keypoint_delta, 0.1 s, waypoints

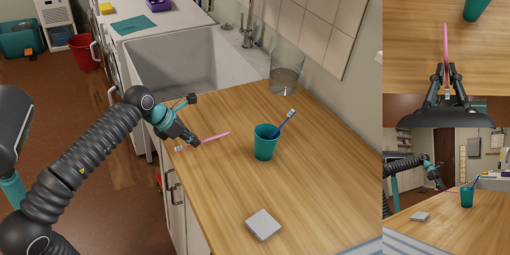R -5 680 713, 58 79 21, 41 -6 -91, 11. Camera 1618, -1 66 75, 100 2 0

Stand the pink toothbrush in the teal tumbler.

R523445501513496483514484512
